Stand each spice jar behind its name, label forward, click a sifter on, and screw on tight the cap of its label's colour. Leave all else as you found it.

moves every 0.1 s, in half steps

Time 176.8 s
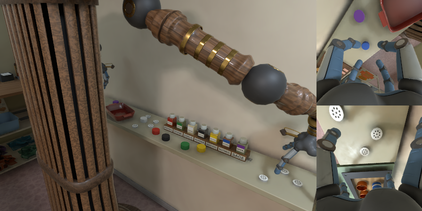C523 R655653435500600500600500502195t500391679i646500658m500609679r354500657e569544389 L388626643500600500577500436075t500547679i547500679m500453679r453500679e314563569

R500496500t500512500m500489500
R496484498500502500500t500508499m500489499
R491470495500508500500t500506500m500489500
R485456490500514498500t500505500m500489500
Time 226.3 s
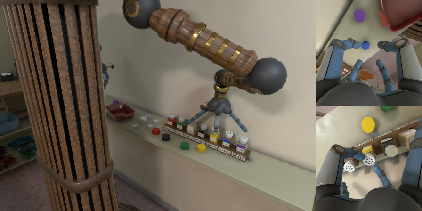C523 R578643507500600501530499595040t500470663i646500658m500530663r353500657e579543406 L388626643500600500577500436075t500547679i547500679m500453679r453500679e314563569

R498512498
R500512498
R500508498r497500497
hold
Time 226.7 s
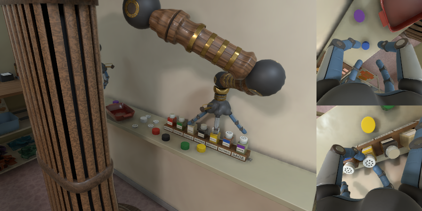C523 R579645507500600501530499595040t500470663i646500658m500530663r356500660e579545406 L388626643500600500577500436075t500547679i547500679m500453679r453500679e314563569

hold
R498500498t500503500m500497500r497500498
R498502498t500506500m500491500
Rm500495500
Rt500501499m500499499
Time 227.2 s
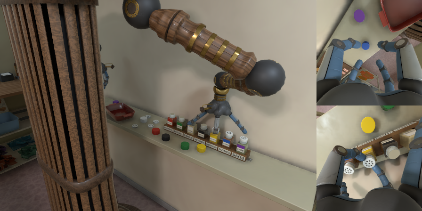C523 R578645507500600501530499595034t500474664i646500658m500527664r354500658e579545406 L388626643500600500577500436075t500547679i547500679m500453679r453500679e314563569

Rt500504497i498500501m500494495r503500502
Rt500507494i495500505m500488491r507500506
R500498498t500509493i492500507m500485490r508500506
R500494498t500509494i492500506r508500506
